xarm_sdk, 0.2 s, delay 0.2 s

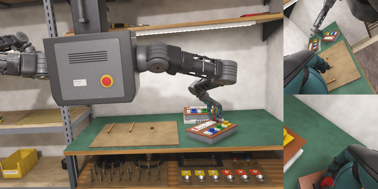R 477 -545 69, 0 0 -100, -7 -100 0, 12, tips 14 32 124, 25 61 126, 6 57 125, -10 44 55. L 261 382 419, 2 1 -100, -18 98 1, 96, tips 15 12 123, 21 -106 124, 4 -106 125, -13 -107 122. Base. Camera -923 -302 538, 97 13 -21, 12 -99 -8
right.set_servo_cartesian([476.7, -545.2, 69.4, -179.7, 0.1, -3.8])
right.set_gripper_position(106)
right.move_thumb(13.6, 31.9, 124.4)
right.move_index(24.5, 60.7, 126.0)
right.move_middle(5.6, 57.2, 124.9)
right.move_ring(-9.9, 43.6, 55.4)
left.set_servo_cartesian([260.8, 381.6, 418.5, 179.7, 1.2, -169.6])
left.set_gripper_position(850)
left.move_thumb(15.0, 12.0, 123.1)
left.move_index(21.1, -105.7, 124.2)
left.move_middle(4.0, -106.2, 125.3)
left.move_ring(-12.9, -107.4, 121.7)
base.move(0.0, 0.0, 0.0)

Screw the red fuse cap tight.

right.set_servo_cartesian([477.9, -543.1, 69.1, -180.2, 0.7, -25.2])
right.set_gripper_position(0)
right.move_thumb(17.5, 40.9, 122.4)
right.move_index(22.5, 53.8, 123.9)
right.move_middle(6.6, 56.2, 123.9)
right.move_ring(-9.9, 43.7, 55.4)
left.set_servo_cartesian([261.2, 381.5, 418.7, 179.7, 1.2, -169.6])
left.move_thumb(15.0, 11.9, 123.1)
left.move_ring(-12.6, -106.9, 121.5)
